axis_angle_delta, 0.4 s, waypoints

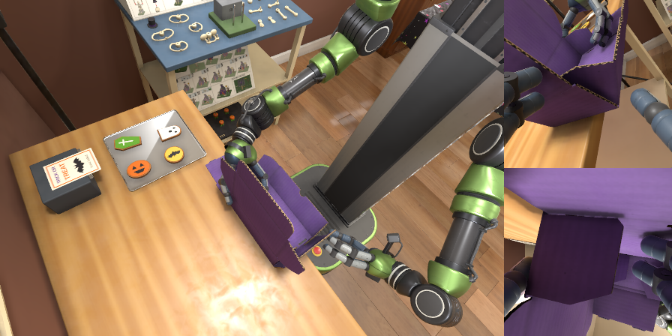R 462 -78 818, 33 80 -50, -94 21 -27, 81, tips 0 -50 146, 12 51 145, -12 45 147. L 347 139 840, 41 -90 -12, -65 -20 -74, 73, tips 0 45 146, 12 -46 146, -12 -45 147. Base. Camera 680 145 1486, -36 -37 -86, -82 56 11

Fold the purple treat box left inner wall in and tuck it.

right position: 0.0 -0.1 -1.0; rotation: -0.48 -0.87 0.05 2.7; gripper: 7.7; thumb: 0.0 0.3 0.0; index: 0.0 -0.4 0.2; middle: 0.0 -0.1 0.0
left position: 0.2 -2.6 0.6; rotation: -0.79 0.18 0.59 9.8; gripper: 7.3; thumb: 0.0 0.0 0.0; index: 0.0 -0.1 0.0; middle: 0.0 -0.1 0.0
base: 0.0 0.0 0.0
